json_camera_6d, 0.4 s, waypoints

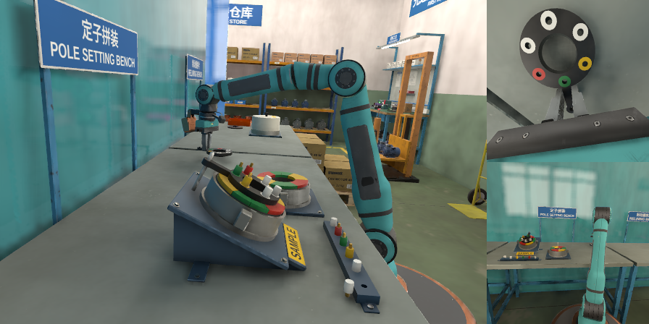R -159 -60 1386, -7 97 23, -46 18 -87, 16. Base. Camera 321, 6 -97 -23
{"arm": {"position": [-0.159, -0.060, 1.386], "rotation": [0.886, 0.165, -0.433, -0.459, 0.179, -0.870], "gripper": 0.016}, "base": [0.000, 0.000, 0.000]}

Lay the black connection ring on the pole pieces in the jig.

{"arm": {"position": [-0.096, -0.054, 1.238], "rotation": [0.939, 0.134, -0.318, -0.339, 0.196, -0.920], "gripper": 0.007}, "base": [0.000, 0.000, 0.000]}
